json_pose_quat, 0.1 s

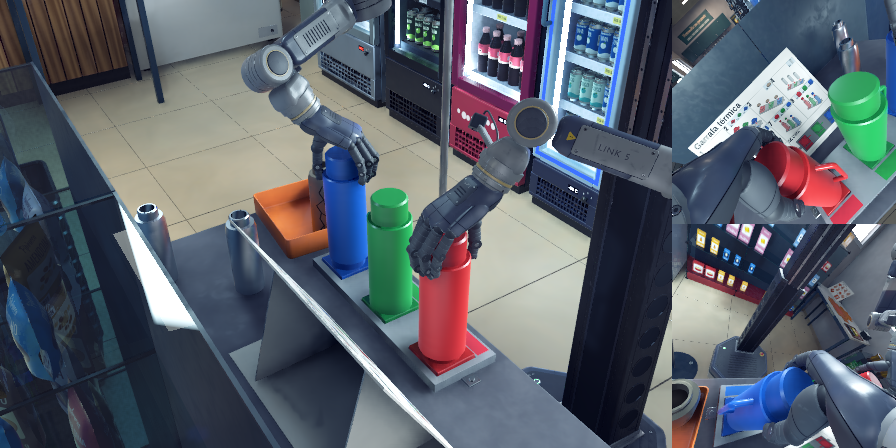R 473 -189 222, 0 0 -100, -86 51 0, 69, tips 16 5 125, 22 89 125, 4 89 125, -12 81 122, -27 84 109. L 456 111 215, 0 0 -100, -99 16 0, 69, tips 15 -5 124, 22 -90 125, 4 -89 125, -12 -83 121, -28 -84 109. Base. Camera 955 801 844, -35 -75 -55, -89 45 -6
{"right": {"position": [0.473, -0.189, 0.222], "rotation": [0.001, 0.495, -0.869, -0.002], "gripper": 0.069, "thumb": [0.016, 0.005, 0.125], "index": [0.022, 0.089, 0.125], "middle": [0.004, 0.089, 0.125], "ring": [-0.012, 0.081, 0.122], "little": [-0.027, 0.084, 0.109]}, "left": {"position": [0.456, 0.111, 0.215], "rotation": [0.001, 0.648, -0.761, 0.002], "gripper": 0.069, "thumb": [0.015, -0.005, 0.124], "index": [0.022, -0.090, 0.125], "middle": [0.004, -0.089, 0.125], "ring": [-0.012, -0.083, 0.121], "little": [-0.028, -0.084, 0.109]}, "base": [0.000, 0.000, 0.000]}

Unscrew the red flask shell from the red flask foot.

{"right": {"position": [0.474, -0.189, 0.217], "rotation": [-0.003, 0.502, -0.865, -0.001], "gripper": 0.054, "thumb": [0.016, 0.024, 0.124], "index": [0.021, 0.077, 0.125], "middle": [0.005, 0.081, 0.124]}, "left": {"position": [0.455, 0.111, 0.215], "rotation": [0.002, 0.649, -0.761, 0.001], "gripper": 0.055, "thumb": [0.017, -0.022, 0.124], "index": [0.021, -0.079, 0.125], "middle": [0.005, -0.083, 0.125]}}
